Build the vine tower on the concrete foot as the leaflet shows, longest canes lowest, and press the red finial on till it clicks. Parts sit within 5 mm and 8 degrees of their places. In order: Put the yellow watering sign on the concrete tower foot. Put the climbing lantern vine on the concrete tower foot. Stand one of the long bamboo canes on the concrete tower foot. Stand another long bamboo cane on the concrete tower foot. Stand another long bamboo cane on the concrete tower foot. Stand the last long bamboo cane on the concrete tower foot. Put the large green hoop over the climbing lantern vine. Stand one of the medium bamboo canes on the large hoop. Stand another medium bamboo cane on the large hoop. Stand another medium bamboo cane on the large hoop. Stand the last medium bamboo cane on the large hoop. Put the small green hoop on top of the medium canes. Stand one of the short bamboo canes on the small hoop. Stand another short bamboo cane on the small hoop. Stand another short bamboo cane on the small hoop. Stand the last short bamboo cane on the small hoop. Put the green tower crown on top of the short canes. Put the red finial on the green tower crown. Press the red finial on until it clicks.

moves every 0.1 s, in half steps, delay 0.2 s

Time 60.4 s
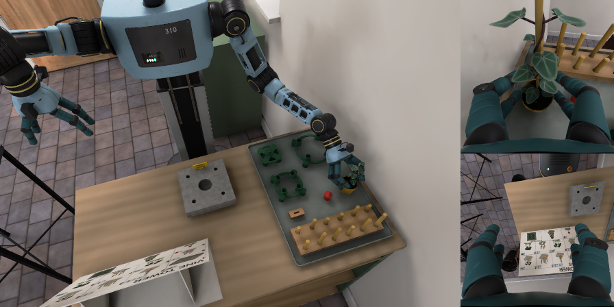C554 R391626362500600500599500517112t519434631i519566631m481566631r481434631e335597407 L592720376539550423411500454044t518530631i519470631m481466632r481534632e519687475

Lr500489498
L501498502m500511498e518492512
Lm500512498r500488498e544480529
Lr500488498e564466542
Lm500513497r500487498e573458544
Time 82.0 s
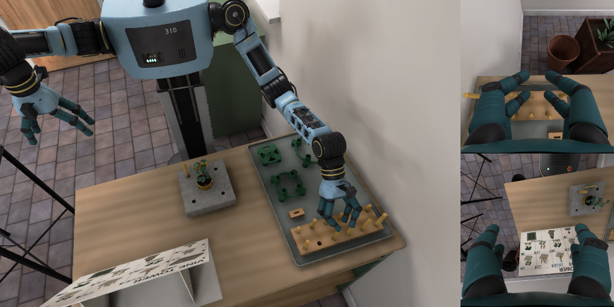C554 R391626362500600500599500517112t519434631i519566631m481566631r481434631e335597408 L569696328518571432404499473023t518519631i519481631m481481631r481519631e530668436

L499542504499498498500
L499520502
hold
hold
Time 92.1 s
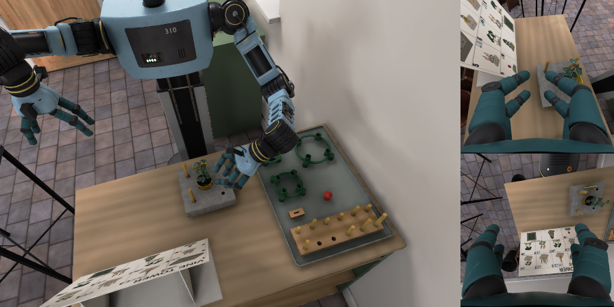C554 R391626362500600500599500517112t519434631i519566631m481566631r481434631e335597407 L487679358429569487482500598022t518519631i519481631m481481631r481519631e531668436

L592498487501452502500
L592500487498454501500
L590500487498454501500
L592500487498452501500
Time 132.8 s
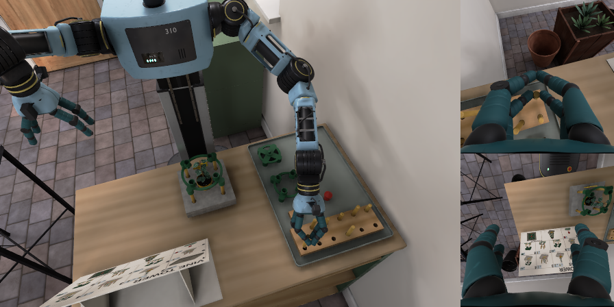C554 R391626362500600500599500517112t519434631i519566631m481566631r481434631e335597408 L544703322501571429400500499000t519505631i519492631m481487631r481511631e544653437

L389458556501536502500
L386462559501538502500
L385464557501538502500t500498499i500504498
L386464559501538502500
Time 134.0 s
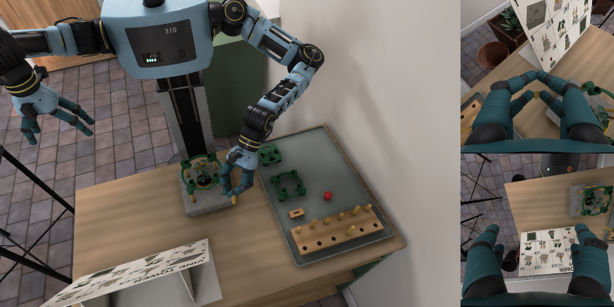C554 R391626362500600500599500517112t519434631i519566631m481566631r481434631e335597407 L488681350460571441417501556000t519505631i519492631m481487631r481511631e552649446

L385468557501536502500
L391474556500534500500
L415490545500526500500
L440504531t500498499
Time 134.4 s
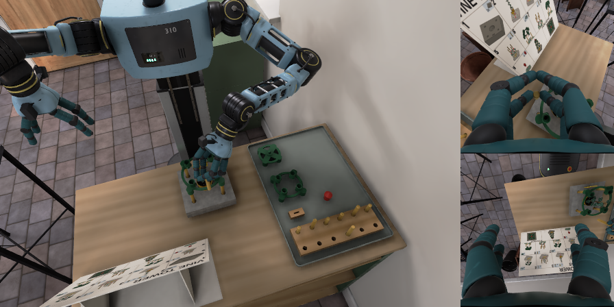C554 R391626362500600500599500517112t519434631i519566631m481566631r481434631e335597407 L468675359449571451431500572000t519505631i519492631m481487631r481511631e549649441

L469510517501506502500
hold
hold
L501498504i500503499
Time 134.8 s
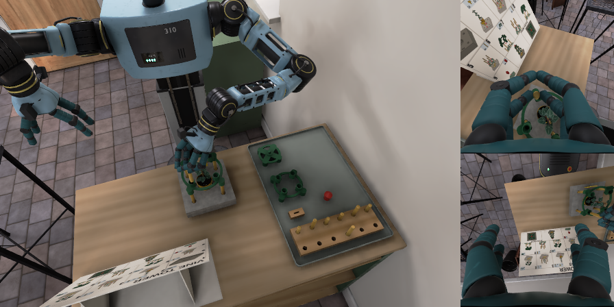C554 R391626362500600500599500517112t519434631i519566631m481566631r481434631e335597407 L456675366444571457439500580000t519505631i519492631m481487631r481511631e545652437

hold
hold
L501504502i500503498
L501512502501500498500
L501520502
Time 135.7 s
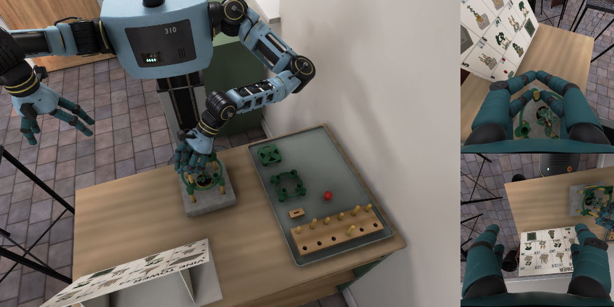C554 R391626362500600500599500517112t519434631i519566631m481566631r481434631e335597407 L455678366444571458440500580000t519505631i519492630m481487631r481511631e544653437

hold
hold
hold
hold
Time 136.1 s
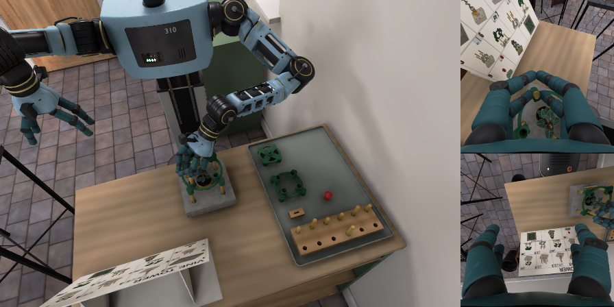C554 R391626362500600500599500517112t519434631i519566631m481566631r481434631e335597407 L455681366444571458440500580000t519505631i519492630m481487631r481511631e544654438

hold
hold
L503498503
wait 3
L501498502
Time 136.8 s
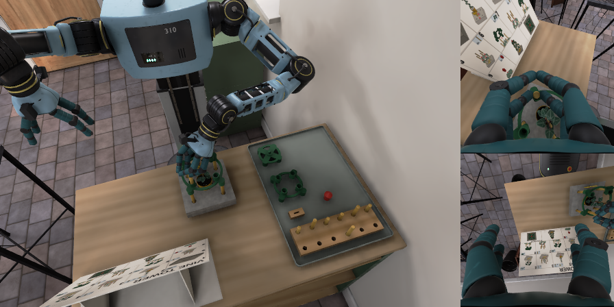C554 R391626362500600500599500517112t519434631i519566631m481566631r481434631e335597407 L456681366444571458440500580000t519505631i519492630m481487631r481511631e544654438

L501496502t500503500i500500499m500502499r500498499
Lt500510501i500493501m500498500r500504500
Lt500514500i500489501m500495500r500507500
Lt500512500i500489501m500495500r500508500
L501496502
L501480502i500497500r500503500
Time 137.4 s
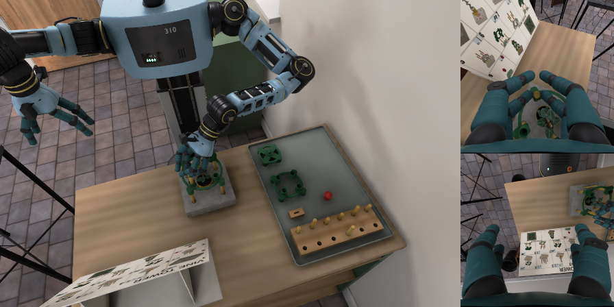C554 R391626362500600500599500517112t519434631i519566631m481566631r481434631e335597407 L456681366444572458440500580010t519513631i519487631m481485631r481514631e544654438

L502460501
L516450498498498501500t500499500i500501500
L535452492500494500500
L568472483500486500500e531474522
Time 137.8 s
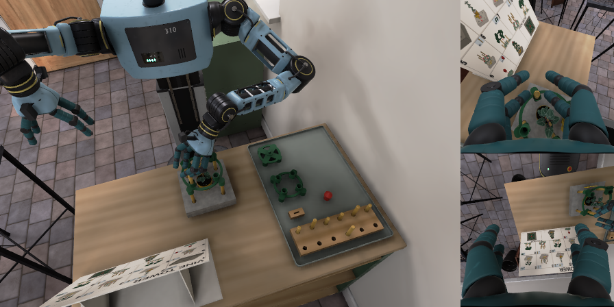C554 R391626362500600500599500517112t519434631i519566631m481566631r481434631e335597407 L456678366444571458440500580024t519520631i519480631m481481631r481519631e544653437

L597492477500478500500e538474539
L617514471500470500500
L622526470500468500500
L624532467500468500500
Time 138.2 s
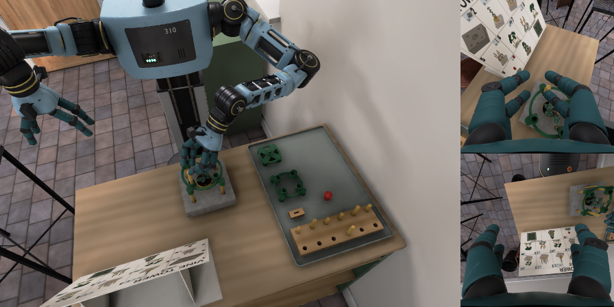C554 R391626362500600500599500517112t519434631i519566631m481566631r481434631e335597407 L466673363447571454434500575022t519519631i519481631m481481631r481519631e549649440

L624534467500468500500
L622536468498468501500
L620536468498468499500
L620536468499468498500
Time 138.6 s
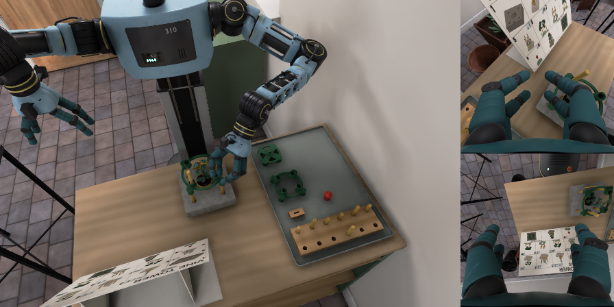C554 R391626362500600500599500517112t519434631i519566631m481566631r481434631e335597407 L487678357456571445421499562022t519519631i519481631m481481631r481519631e555646450

L620534468499468498500
L622534468500468500500
L622536468500468500500e504494507
L620536468499468498500
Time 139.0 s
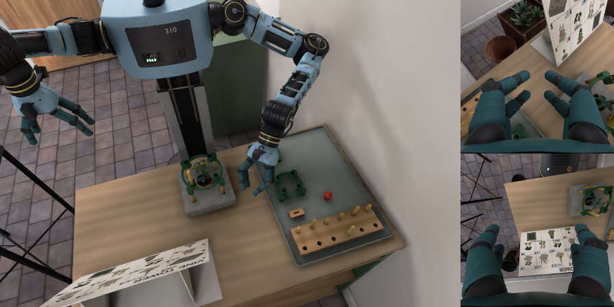C554 R391626362500600500599500517112t519434631i519566631m481566631r481434631e335597407 L508684351467571438411500546022t519519631i519481631m481481631r481519631e557645455

L620534468499468498500
L618538469499466498500
L616542469500468500500
L608552472498468499500
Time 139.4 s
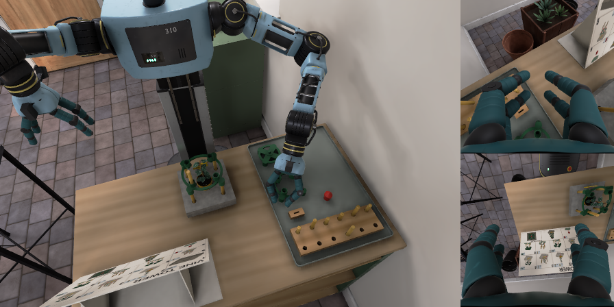C554 R391626362500600500599500517112t519434631i519566631m481566631r481434631e335597407 L530690344480571433404500529022t519519631i519481631m481481631r481519631e557645456

L597562475498472499500
L566570483498480499500
L537574490499488498500
L512570497
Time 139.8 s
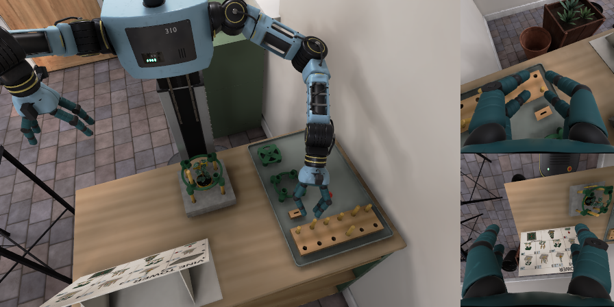C554 R391626362500600500599500517112t519434631i519566631m481566631r481434631e335597407 L550699339492571430401499511022t519519631i519481631m481481631r481519631e555648454

L500560500
L497536503
L497516503
L497504503
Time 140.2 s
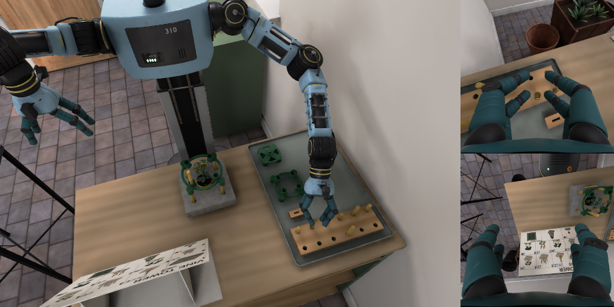C554 R391626362500600500599500517112t519434631i519566631m481566631r481434631e335597407 L555711337496571430400500506022t519519631i519481631m481481631r481519631e552653450

hold
hold
hold
hold
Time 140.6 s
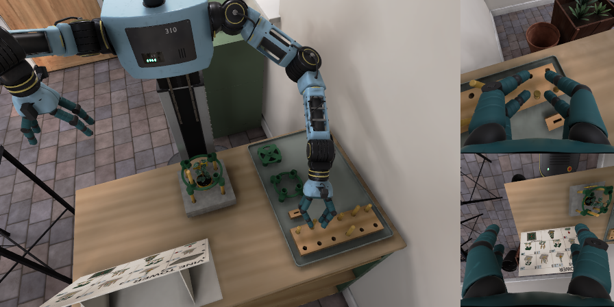C554 R391626362500600500599500517112t519434631i519566631m481566631r481434631e335597407 L555714337496571429400500506022t519519631i519481631m481481631r481519631e551654450

hold
L496496501
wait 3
L498500501t500496500i500505500m500505500r500496500
L498502499
Lt500496500i500505500r500496500
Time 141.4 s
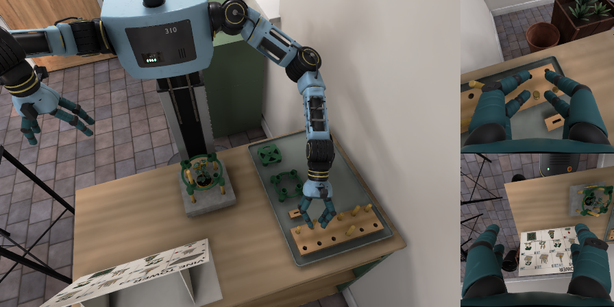C554 R391626362500600500599500517112t519434631i519566631m481566631r481434631e335597407 L554713337496571429400500506022t519519631i519481631m481481631r481519631e551654450

Lt500496500i500505500m500505500r500496500
Lt500496500i500505500m500505500r500496500
Lt500496500i500505500m500505500r500496500
Lt500496500i500505500m500502500r500498500
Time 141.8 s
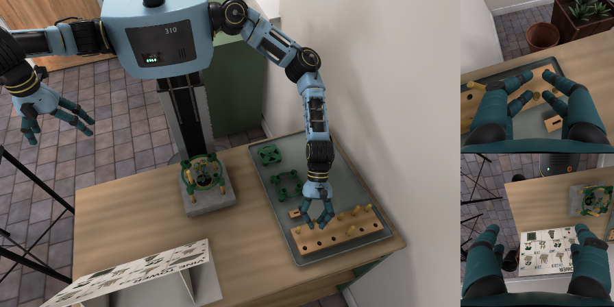C554 R391626362500600500599500517112t519434631i519566631m481566631r481434631e335597407 L554714337496571429400500506012t519514631i519487631m481486631r481515631e551654450

Lt500496500i500505500m500499500r500501500
Lt500496500i500505500
L501496502t500495500
L501480502t500499500i500502499m500504499r500497499
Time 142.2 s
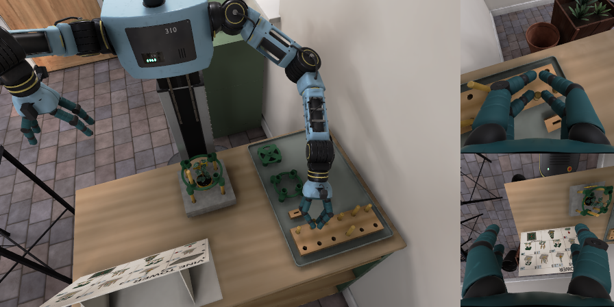C554 R391626362500600500599500517112t519434631i519566631m481566631r481434631e335597407 L554714337496571429400500506001t519509631i519492631m481488632r481514631e551654450

L499460502t500496498i500508496m500510497r500490497
L493440504500502500500t500497498i500506497m500508498r500492498
L484428509500508500500e520468511
L462422519500520500500m500506498
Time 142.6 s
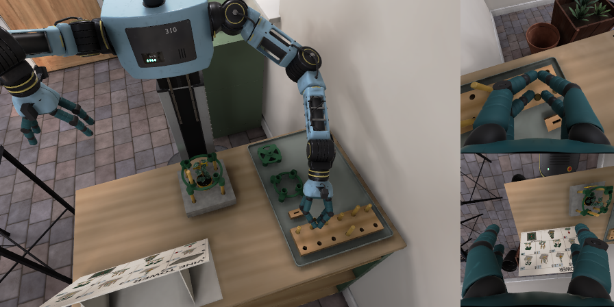C554 R391626362500600500599500517112t519434631i519566631m481566631r481434631e335597407 L554711337496571429400500505000t519507631i519494631m481489631r481513631e552653450

L438422530500532500500
L416428540500542500500
L403434546501546502500
L394440551501548502500
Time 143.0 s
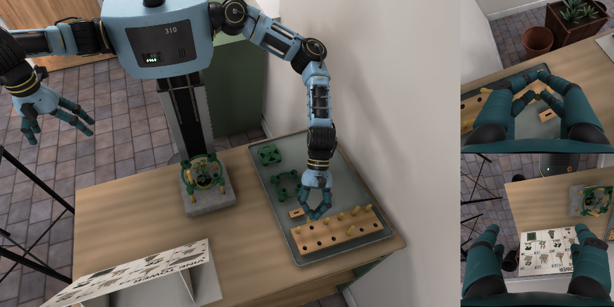C554 R391626362500600500599500517112t519434631i519566631m481566631r481434631e335597407 L549699339490571430401501514000t519507631i519494631m481490631r481513631e556647454

L390444552501548502500t500498499
L386446553501546502500
L386446553501544502500
L386446553501544502500
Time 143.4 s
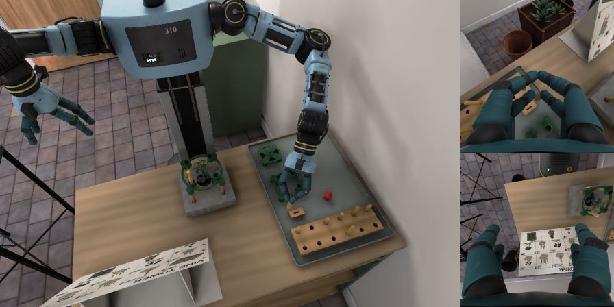C554 R391626362500600500599500517112t519434631i519566631m481566631r481434631e335597407 L532688348472571435408501540000t519507631i519494631m481490631r481513631e559643459

L386446553501542502500i500504498
L386446553501540502500
L386446553501538502500
L384448553501536502500e495498476
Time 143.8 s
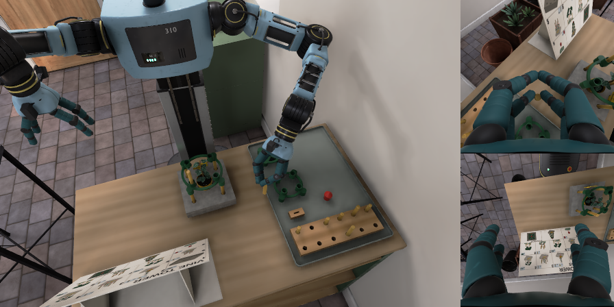C554 R391626362500600500599500517112t519434631i519566631m481566631r481434631e335597407 L512679357457571444421500562000t519507631i519495631m481490631r481513631e560641460

L384450553501534502500
L383454556500532500500
L383456556501530502500t500498499
L381462556501528502500
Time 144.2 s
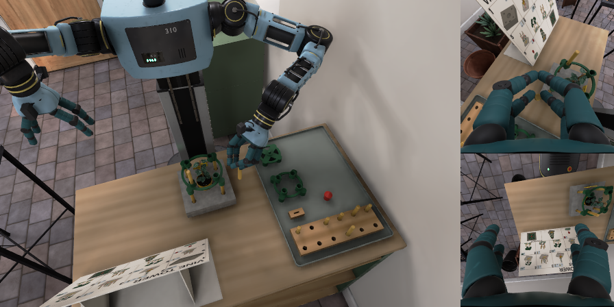C554 R391626362500600500599500517112t519434631i519566631m481566631r481434631e335597407 L492670366446571454436500576000t519507631i519495631m481490631r481513631e559640458

L381468556501526502500
L379482557500524500500
L381498556500522500500
L394526551501520502500
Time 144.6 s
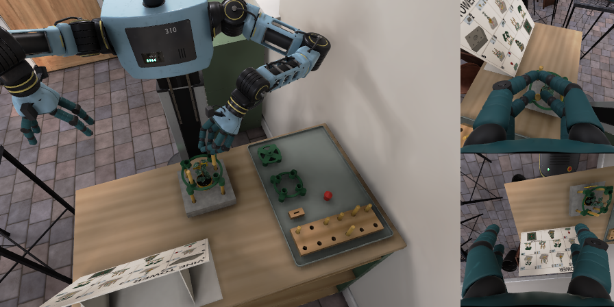C554 R391626362500600500599500517112t519434631i519566631m481566631r481434631e335597407 L472664375439571464449500586000t519508631i519495631m481490631r481513631e556642450

L414548541501516502500
L444562528501512502500t500498499
L470560519
L488542510
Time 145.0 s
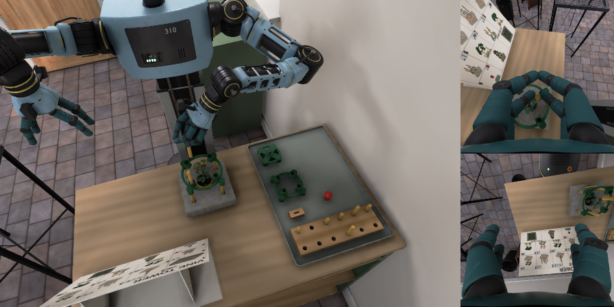C554 R391626362500600500599500517112t519434631i519566631m481566631r481434631e335597407 L453667384436571472460500592000t519508631i519495631m481490631r481513631e550648441

hold
Li500503498
hold
hold
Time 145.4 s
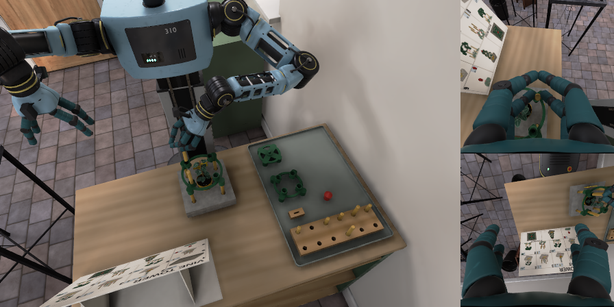C554 R391626362500600500599500517112t519434631i519566631m481566631r481434631e335597407 L449675386434571474463500593000t519508631i519495631m481490631r481513631e548652441

hold
hold
L503500503
hold
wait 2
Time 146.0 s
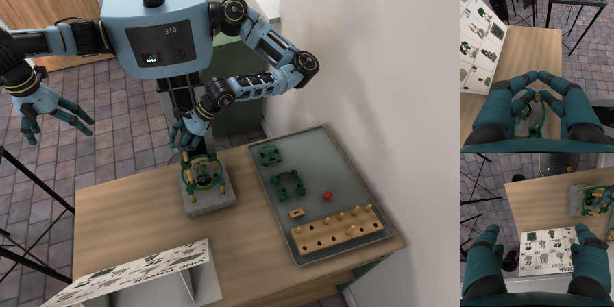C554 R391626362500600500599500517112t519434631i519566631m481566631r481434631e335597407 L449675386434571474462500593000t519507630i519494630m481490631r481513631e548652442

L501484502e502488493
L500470500
L499468498
L496480495499500498500
L497502497
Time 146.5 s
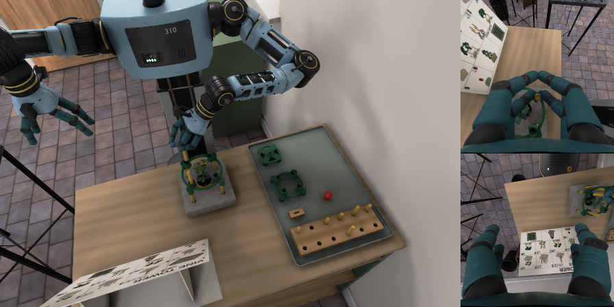C554 R391626362500600500599500517112t519434631i519566631m481566631r481434631e335597407 L449673386434571474462500593000t519507630i519494630m481490631r481513631e548650441

L498518499
L498520501
hold
hold
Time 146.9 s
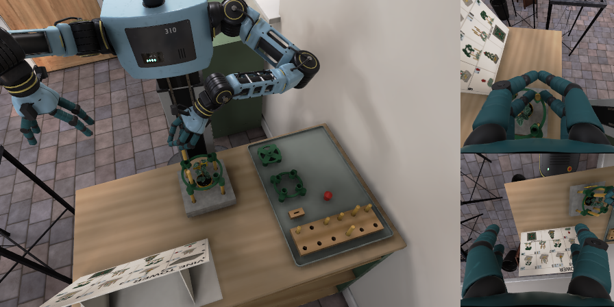C554 R391626362500600500599500517112t519434631i519566631m481566631r481434631e335597407 L449672385435571474462500593000t519507630i519494630m481490631r481513631e548650440

hold
hold
L501506504
L501514504
L499522502
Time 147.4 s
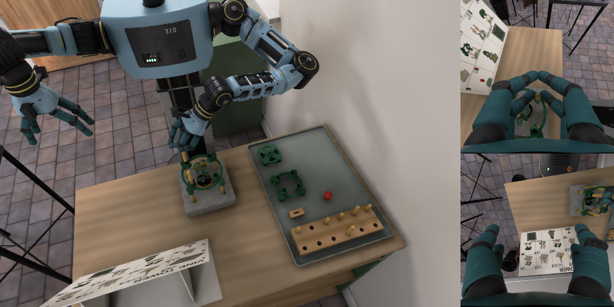C554 R391626362500600500599500517112t519434631i519566631m481566631r481434631e335597407 L449674385435571474462500593000t519507630i519494630m481490631r481513631e547651440

L499526502
L501528502
L501528502
L501520504
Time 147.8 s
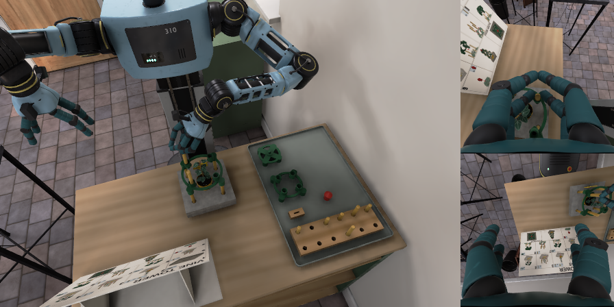C554 R391626362500600500599500517112t519434631i519566631m481566631r481434631e335597407 L448677385435571474462500593000t519507630i519494630m481490631r481513631e547652441

hold
hold
hold
L501498502
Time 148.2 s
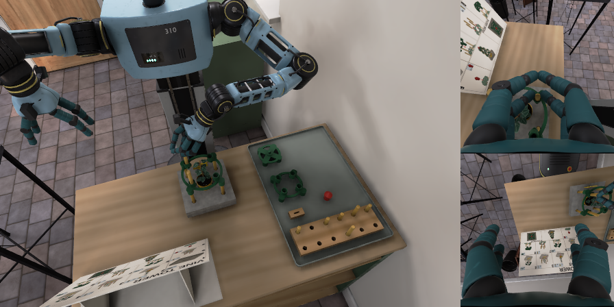C554 R391626362500600500599500517112t519434631i519566631m481566631r481434631e335597407 L449681385435571474462500593000t519507630i519494630m481490631r481513631e547653442

L500496500t500502500i500499500m500502499r500497499
Lt500508501i500491501m500496500r500503500
L501496502t500512501i500486501m500492500r500506500
Lm500492500r500507500
L501494502t500506500r500505500
L501478502r500502500
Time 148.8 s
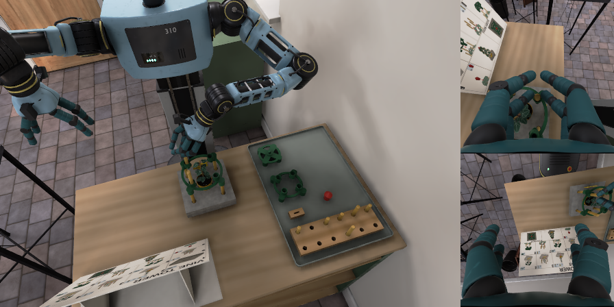C554 R391626362500600500599500517112t519434631i519566631m481566631r481434631e335597407 L449680385435571474462500593010t519514631i519488631m481486631r481515631e547653442

L502460501
L518448497500496500500t500499500i500501500
L540450489500488500500i500501500
L574468475500476500500
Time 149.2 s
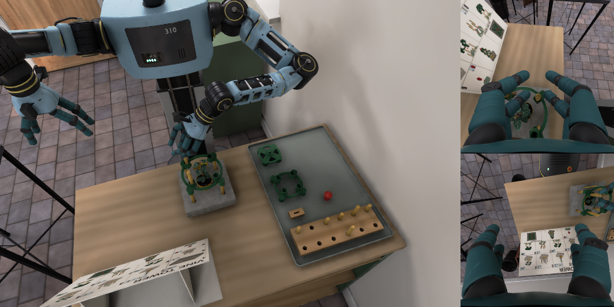C554 R391626362500600500599500517112t519434631i519566631m481566631r481434631e335597407 L449677385435571474462500593024t519520631i519480631m481481632r481519631e547652441

L602488463500464500500
L619508458500456500500
L625518457498454501500
L625526457498452501500
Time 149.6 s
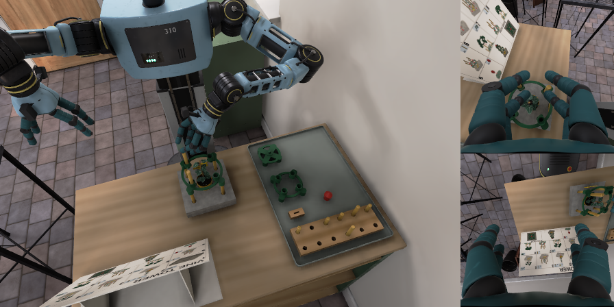C554 R391626362500600500599500517112t519434631i519566631m481566631r481434631e335597407 L459671381439571466452500588022t519519631i519481631m481480632r481519631e552648446

L624526455500452500500
L624528453500452500500
L624526453499452498500e517472537
L624528455499452498500
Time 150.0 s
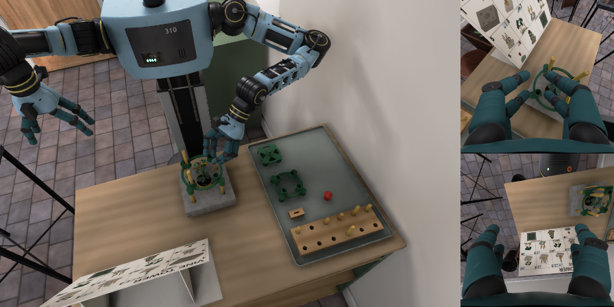C554 R391626362500600500599500517112t519434631i519566631m481566631r481434631e335597407 L481675372450571450429500571022t519519631i519481631m481480632r481519631e558643458

L624526455499452498500
L622528455500452500500
L620528456500452500500
L622526455499452498500
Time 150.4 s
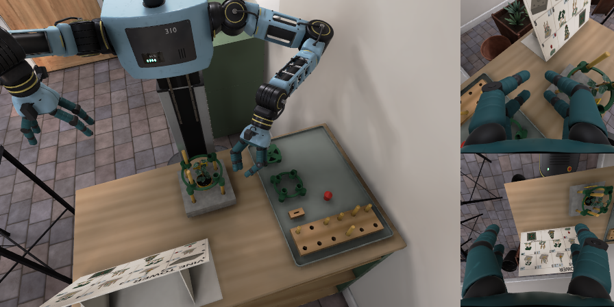C554 R391626362500600500599500517112t519434631i519566631m481566631r481434631e335597407 L503680363466571438412500548022t519519631i519481631m481480632r481519631e561639464

L622526455499452498500
L622526453499452498500
L622528453499452498500
L621528451499452498500
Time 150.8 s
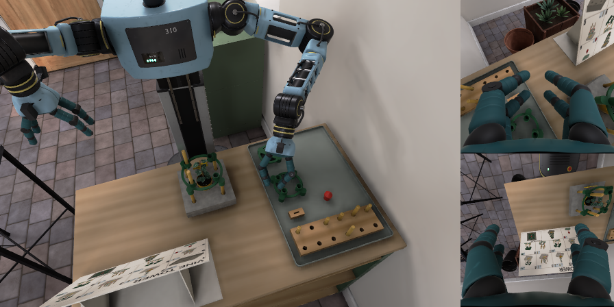C554 R391626362500600500599500517112t519434631i519566631m481566631r481434631e335597407 L525684355484571432402499522022t519519631i519481631m481480632r481519631e561639464

L622528453499452498500
L619526452498452499500
L619526452498452499500
L619528452499452498500e471526440
